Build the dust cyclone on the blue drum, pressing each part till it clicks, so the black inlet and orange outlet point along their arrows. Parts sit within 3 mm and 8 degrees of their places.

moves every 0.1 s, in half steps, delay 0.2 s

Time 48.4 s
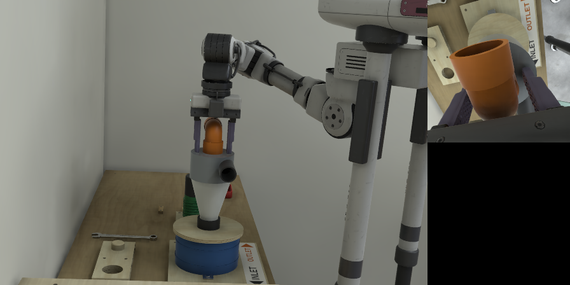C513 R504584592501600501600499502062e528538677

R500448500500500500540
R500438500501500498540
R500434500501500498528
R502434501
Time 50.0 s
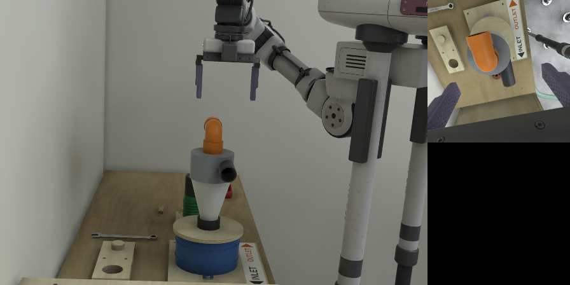C513 R510553592501600501600499502110e532524674

hold
hold
hold
hold
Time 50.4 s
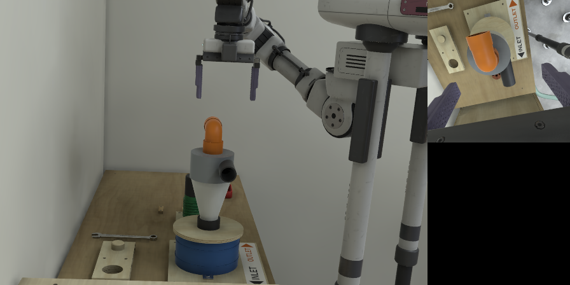C513 R510553592501600501600498502110e532524674

done
